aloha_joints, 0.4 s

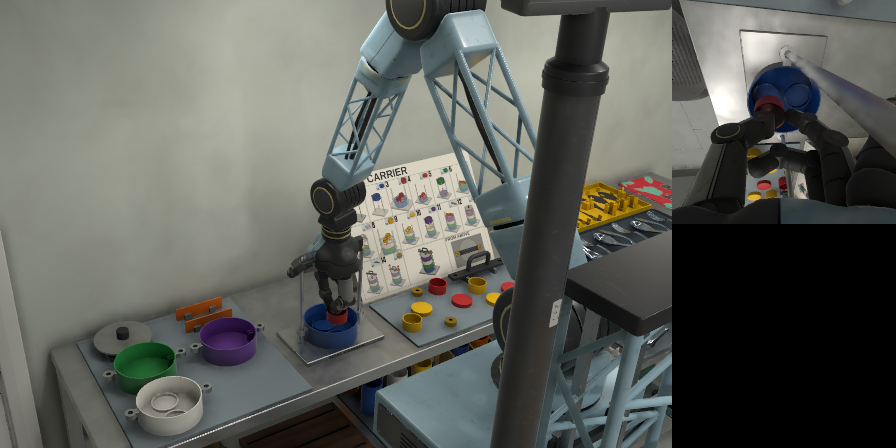R joints -2 32 0 123 -11 18 14, 624 3 95, 11 -5 -99, 99 -1 12, 0, tips 0 -12 175, 30 123 158, 0 10 178, -30 -26 119. Torso joints 554. Base. Camera -506 774 972, 74 -51 -45, -56 -83 2
[-0.031, 0.566, 0.004, 2.153, -0.199, 0.314, 0.238, 0.00, 0.000, -0.012, 0.175, 0.030, 0.123, 0.158, 0.000, 0.010, 0.178, -0.030, -0.026, 0.119, 0.554, 0.000, 0.000, 0.000]

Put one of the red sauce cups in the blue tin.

[-0.040, 0.574, -0.005, 2.164, -0.203, 0.283, 0.245, 0.00, 0.000, -0.007, 0.173, 0.030, 0.123, 0.159, 0.000, 0.005, 0.176, -0.030, -0.025, 0.120, 0.554, 0.000, 0.000, 0.000]
